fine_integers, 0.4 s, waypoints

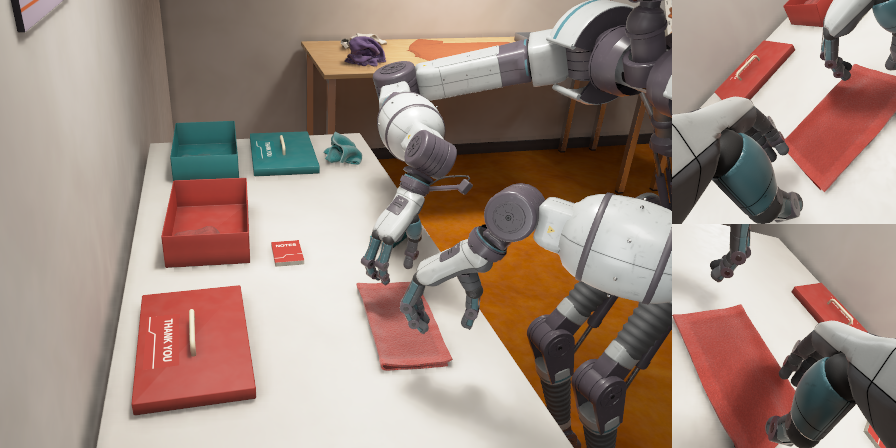R 646 5 85, -7 -3 -100, 94 34 -7, 55, tips 21 21 153, 30 95 154, 6 96 155. L 656 238 120, -11 6 -99, -86 49 13, 55, tips 22 -20 153, 29 -96 154, 6 -97 154. Base. Camera 1150 1022 789, -30 -83 -47, -94 33 2
64552,476,8534,-17772,-25417,900,5462,2120,2061,15279,2961,9546,15443,592,9579,15463,65553,23753,11994,15459,-26563,-1708,5546,2155,-2018,15313,2933,-9556,15428,594,-9653,15449,0,0,0

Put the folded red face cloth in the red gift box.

64766,1985,8563,-15371,-27149,712,5711,2125,1996,15279,2959,9602,15443,593,9631,15462,64584,25206,12974,14668,-27016,-1807,5235,2155,-2220,15313,3032,-9440,15428,594,-9508,15450,-5,1,-3
